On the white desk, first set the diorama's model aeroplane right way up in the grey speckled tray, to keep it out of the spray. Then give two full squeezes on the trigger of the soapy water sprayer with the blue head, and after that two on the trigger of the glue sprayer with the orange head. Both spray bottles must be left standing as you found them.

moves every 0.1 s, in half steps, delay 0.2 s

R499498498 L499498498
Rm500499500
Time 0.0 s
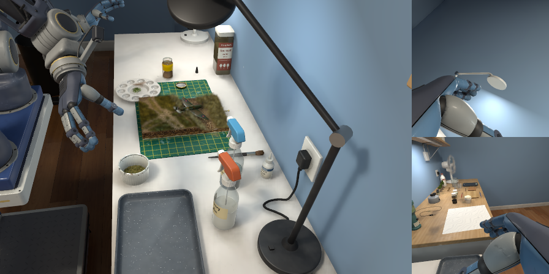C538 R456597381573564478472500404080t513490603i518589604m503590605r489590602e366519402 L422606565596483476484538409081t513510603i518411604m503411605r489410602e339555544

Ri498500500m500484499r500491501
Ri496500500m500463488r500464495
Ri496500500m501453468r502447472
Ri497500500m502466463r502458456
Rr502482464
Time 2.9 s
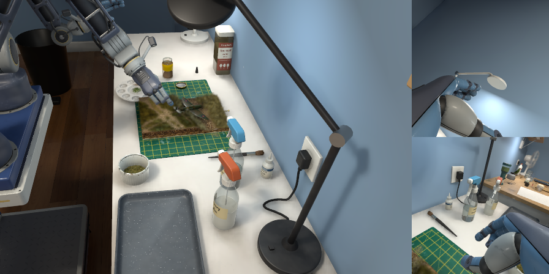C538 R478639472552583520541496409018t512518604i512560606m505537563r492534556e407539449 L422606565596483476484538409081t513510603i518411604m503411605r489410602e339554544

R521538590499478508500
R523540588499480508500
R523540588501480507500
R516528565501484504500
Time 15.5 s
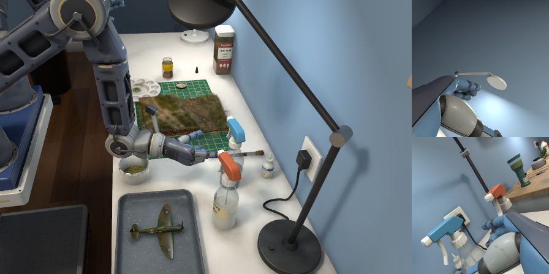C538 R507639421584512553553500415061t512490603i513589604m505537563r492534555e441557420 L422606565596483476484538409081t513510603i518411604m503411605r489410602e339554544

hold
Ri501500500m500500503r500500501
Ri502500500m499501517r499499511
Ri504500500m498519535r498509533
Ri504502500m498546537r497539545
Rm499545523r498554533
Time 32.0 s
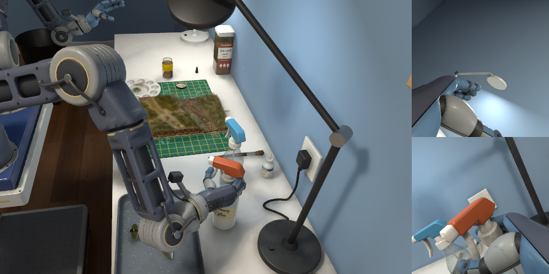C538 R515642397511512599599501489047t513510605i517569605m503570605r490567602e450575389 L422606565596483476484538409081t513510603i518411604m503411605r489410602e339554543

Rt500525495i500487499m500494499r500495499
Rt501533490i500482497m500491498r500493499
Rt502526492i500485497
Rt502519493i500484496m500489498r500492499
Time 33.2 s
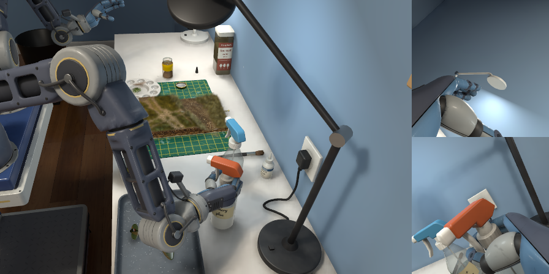C538 R515642397511512599599500488012t513529602i517553603m504554603r490557601e450575389 L422606565596483476484538409081t513510603i518411604m503411605r489410602e339554543

Rt501511496i500495499m500499500r500497499
Rt500499500i500501500m500501500r500501500
Rt500497500i500503500m500504500r500503500
Rt500496500i500504500m500506500r500504500
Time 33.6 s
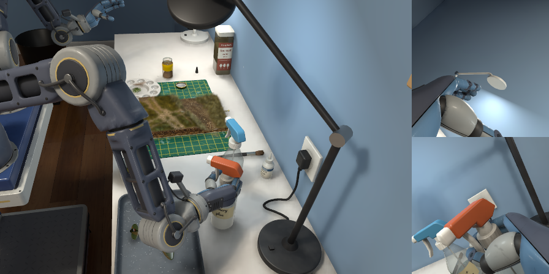C538 R515642397511512599599500488012t513528602i517553603m504552603r490557601e450575389 L422606565596483476484538409081t513510603i518411604m503411605r489410602e339554543

Rt500490501i500510501m500512501r500510501
Rt499480502i500522502m500518502r500514501
Rt499479501i500523501m500516502r500514500
Rt498484499i501518499m500510501r500512500
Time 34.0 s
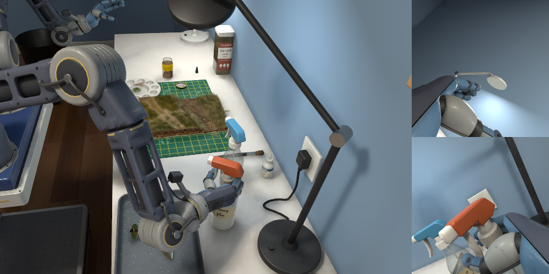C538 R515642397511512599599500488036t514514603i517564604m504562603r490566602e450575389 L422606565596483476484538409081t513510603i518411604m503411605r489410602e339554543

Rt499494499i501506499r500504500
Rt500502500i500495500m500502500
Rt500505501i500492501r500498500
Rt500504501
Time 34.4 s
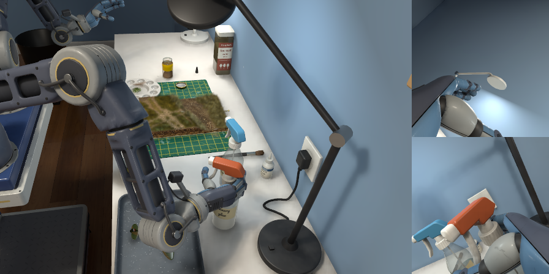C538 R515642397511512599599500488070t512497604i518584604m503575605r490578602e450575389 L422606565596483476484538409081t513510603i518411604m503411605r489410602e339554543

hold
hold
Rt500512500i500487500m500488500r500488500
Rr500487500
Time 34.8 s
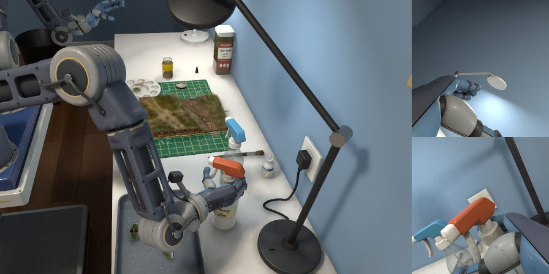C538 R515642397511512599599500488062t512501605i518577605m503576605r490577602e450575389 L422606565596483476484538409081t513510603i518411604m503411605r489410602e339554543

Rt500506500i500497500m500488500r500488500
Rt500495500i500506500m500488500r500488500
Rm500488500r500501500
Rt500508500i500493500m500501500r500499500
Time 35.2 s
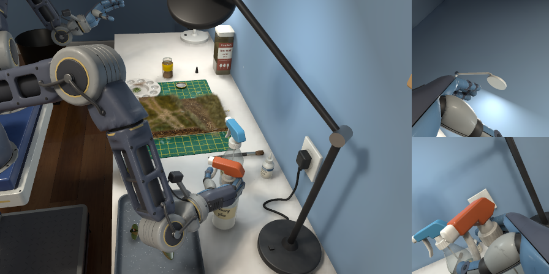C538 R515642397511512599599500488046t513508605i518569605m503563605r490565602e450575389 L422606565596483476484538409081t513510603i518411604m503411605r489410602e339554543

Rt501526497i500483498m500501498r500497499
Rt502538491i499477496m500498497
Rt502534490i499482496m500495497r500493499
Rt502523492i500484496m500490498r500491498
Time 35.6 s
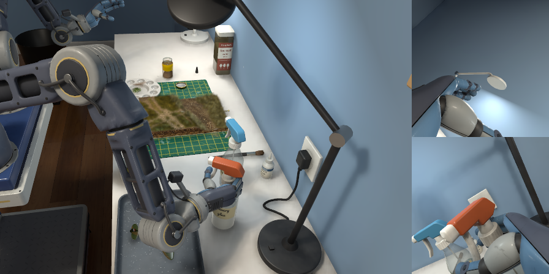C538 R515642398511512599599500488031t513516604i518562604m503558604r490563602e450575389 L422606565596483476484538409081t513510603i518411604m503411605r489410602e339554543

Rt501508499i500491499m500492500r500491498
Rt500505500i500493500m500495501
Rt500509498i500493499m500498500r500494499
Rt501512496i500492498r501494499
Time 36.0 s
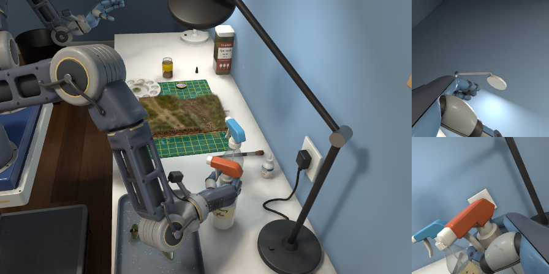C538 R515642398511512599599500489009t514529602i517552603m503548602r490556601e450575389 L422606565596483476484538409081t513510603i518411604m503411605r489410602e339554543

Rt501517494i500490497m500499499
Rt502520492i499489497m500498499r500494499
Rt501518493i499491497
Rt500509497i500496499m501500500r500497499
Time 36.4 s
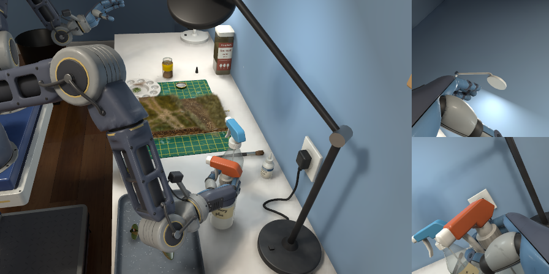C538 R515642397511512599599500489009t514528602i518551603m503547602r490555600e450575389 L422606565596483476484538409081t513510603i518411604m503411605r489410602e339554543

Rt500499500i501500500m500501500r501500500
Rt500498501i501503501m500504501r501503500
Rt500497501i500504501m499505501r500505500
Rt499492501i500511501m500514502r500507501
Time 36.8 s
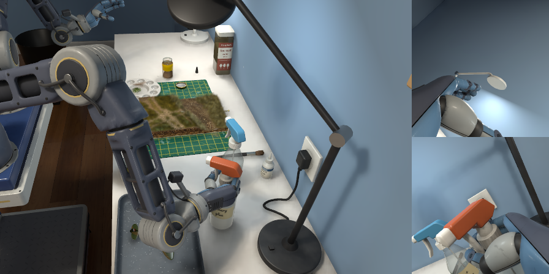C538 R515642397511512599599500488012t514524602i518552603m504547602r490555601e450575389 L422606565596483476484538409081t513510603i518411604m503411605r489410602e339554543

Rt499488501i500516501m500515502r499514501
Rt499489500i500516500m500515502r499513501
Rt498492500i499512500m500510501r499512500
Rt497495500i499507500r500501500
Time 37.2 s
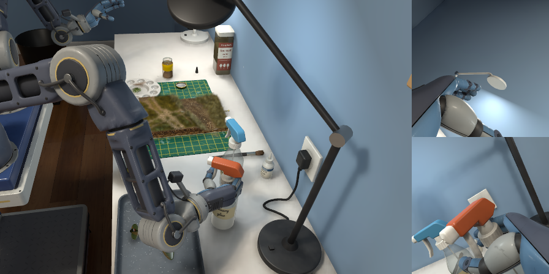C538 R515642397511512599599501488043t515509604i518568605m503561604r490568602e450575389 L422606565596483476484538409081t513510603i518411604m503411605r489410602e339554543

Ri500497500r500497500
Rt499502500i500493500
Rt500504500
Rt501504500
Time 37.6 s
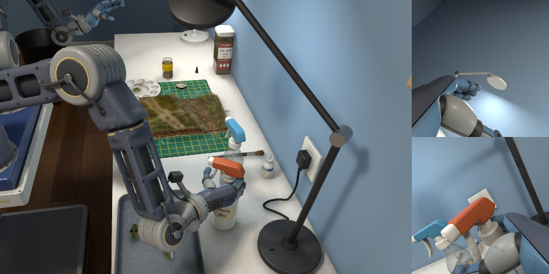C538 R515642397511512599599500488055t512503604i517574605m503569605r490571602e450575389 L422606565596483476484538409081t513510603i518411604m503411605r489410602e339554543

Ri500498500r500494500
Rt500506500i500496500m500499500
R500498500500502500500
R500498500500508500500t500507500i500496500m500497500r500499500
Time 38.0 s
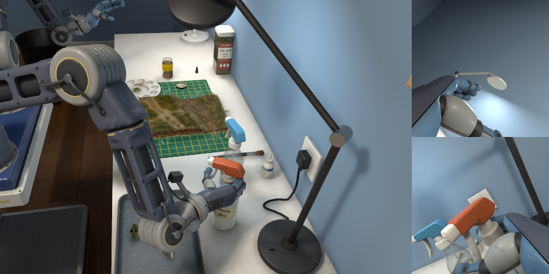C538 R515642397511512599599500488050t513506604i517570605m503569605r490567602e450575389 L422606565596483476484538409081t513510603i518411604m503411605r489410602e339554543

R501498502502516499500
R503498500502526499500t499506500r500499500
R504498502500532500500
R504498502500534500500t499504500
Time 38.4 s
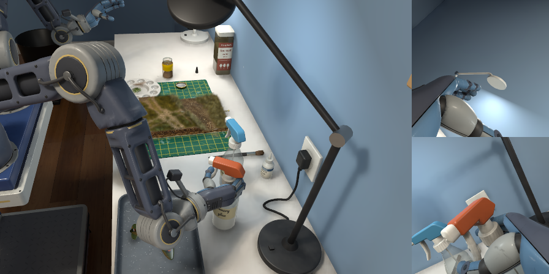C538 R516642398520512597598500480044t513509604i517567605m503566605r490566602e449573390 L422606565596483476484538409081t513510603i518411604m503411605r489410602e339554543

R504498502500534500500
R503498500500532500500
R503498500500532500500
R504498499500534500500e497486531
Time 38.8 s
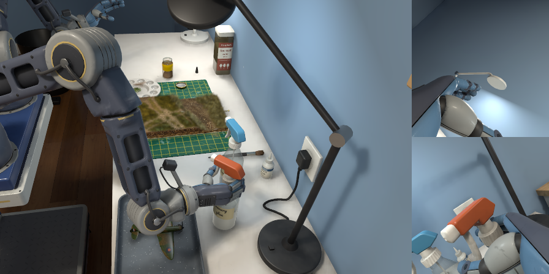C538 R518642398541512591591500459044t513510604i517567605m503566605r490566602e448569393 L422606565596483476484538409081t513510603i518411604m503411605r489410602e339554543

R503498500500534500500
R503498500499534498500
R504498499500532500500
R504500499500532500500
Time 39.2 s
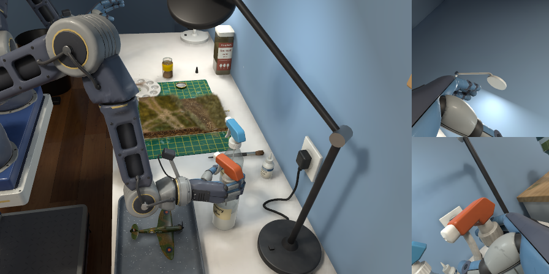C538 R520642397564512576576500436044t512510604i517567605m503566605r490566602e446565400 L422606565596483476484538409081t513510603i518411604m503411605r489410602e339554543

R502498499500526500500
R500498500500514500500
hold
hold
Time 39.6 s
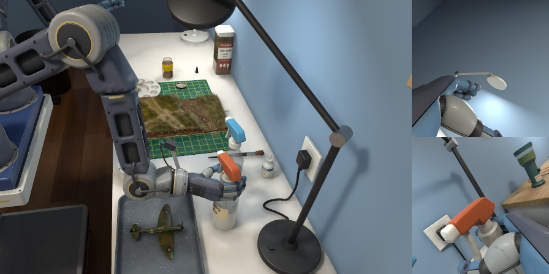C538 R521642397578512561562500421044t512510604i517567605m503566605r490566602e446563404 L422606565596483476484538409081t513510603i518411604m503411605r489410602e339554543

hold
Rt499502500i500499500
Rt501500500i500499500r500499500
Rt500498500i500502500m500502500r500502500
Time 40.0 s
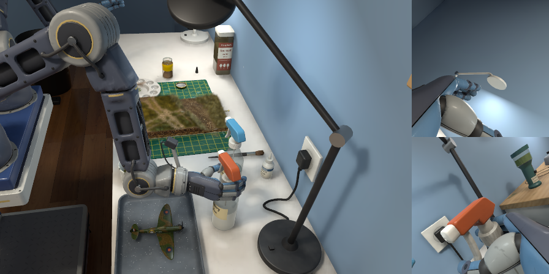C538 R521642397578512561561500421044t512510604i517567605m503566605r490566602e446563404 L422606565596483476484538409081t513510603i518411604m503411605r489410602e339554543

Rt500496500i500505500m500505500r500505500
Rt499491500i500512500m500512500r500511501
Rt499480498i500522499m500521500r500521500
Ri500517499r500516500
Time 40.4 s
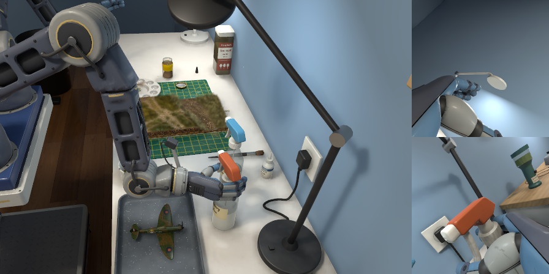C538 R521642397578512561561500421052t513505604i517571605m503569605r490569602e446563404 L422606565596483476484538409081t513510603i518411604m503411605r489410602e339554543

Rt500491499i500506500m500511500r500510499
Rt501499500i500501500r500505499
hold
Rr500502500
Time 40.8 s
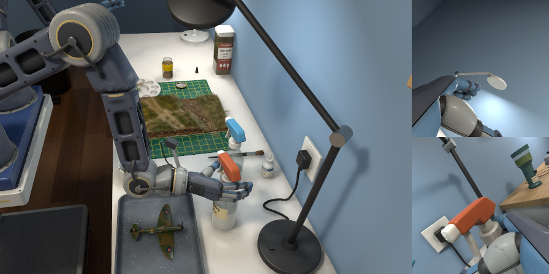C538 R521642397578512561561500421080t512488603i517589604m503589605r490588602e446563404 L422606565596483476484538409081t513510603i518411604m503411605r489410602e339554543

Rt500501500
hold
hold
R495498497i501499500
